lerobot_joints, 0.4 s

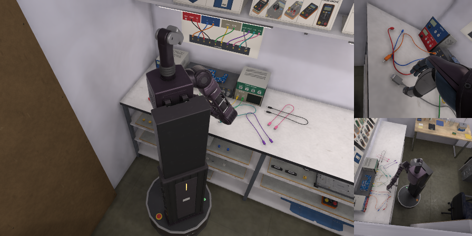R joints -20 30 -18 111 1 -46 38, 342 -187 867, 4 7 -100, 100 -3 4, 38, tips 13 14 105, 17 65 105, 3 65 105, -11 65 102, -23 67 92. Torso joints 860. Base. Camera -750 227 2125, 62 -20 -76, -34 -94 -3
{"j1.pos": -19.5, "j2.pos": 30.3, "j3.pos": -18.3, "j4.pos": 110.6, "j5.pos": 0.9, "j6.pos": -46.1, "j7.pos": 37.7, "grip.pos": 47, "thumb_x.pos": 12.7, "thumb_y.pos": 13.8, "thumb_z.pos": 104.6, "index_x.pos": 17.5, "index_y.pos": 64.5, "index_z.pos": 105.4, "middle_x.pos": 3.5, "middle_y.pos": 64.7, "middle_z.pos": 105.1, "ring_x.pos": -10.8, "ring_y.pos": 65.2, "ring_z.pos": 102.0, "little_x.pos": -23.3, "little_y.pos": 66.6, "little_z.pos": 91.7, "t1.pos": 859.7, "forward.pos": 0.0, "left.pos": 0.0, "turn_left.pos": 0.0}

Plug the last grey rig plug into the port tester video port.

{"j1.pos": -16.8, "j2.pos": 27.7, "j3.pos": -19.6, "j4.pos": 104.1, "j5.pos": -0.1, "j6.pos": -42.5, "j7.pos": 37.1, "grip.pos": 48, "thumb_x.pos": 12.7, "thumb_y.pos": 13.6, "thumb_z.pos": 104.6, "index_x.pos": 17.9, "index_y.pos": 64.6, "index_z.pos": 105.4, "middle_x.pos": 3.5, "middle_y.pos": 65.0, "middle_z.pos": 105.1, "ring_x.pos": -10.8, "ring_y.pos": 65.0, "ring_z.pos": 101.9, "little_x.pos": -23.3, "little_y.pos": 66.5, "little_z.pos": 91.8, "t1.pos": 859.8, "forward.pos": 0.0, "left.pos": 0.0, "turn_left.pos": 0.0}
